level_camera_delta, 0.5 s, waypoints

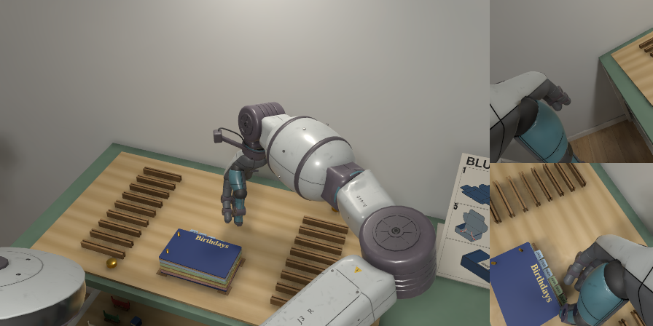R -17 865 926, -4 79 -61, -25 58 78, 33, tips 21 31 153, 34 85 154, 9 85 154. L -709 742 991, 0 100 0, -21 0 -98, 119, tips 21 13 152, 30 -130 154, 6 -130 154. Base. Camera 985, 0 61 80, 100 -1 0

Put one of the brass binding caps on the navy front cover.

R388502484529439519501t500500500i500500500m500499500 L500500500
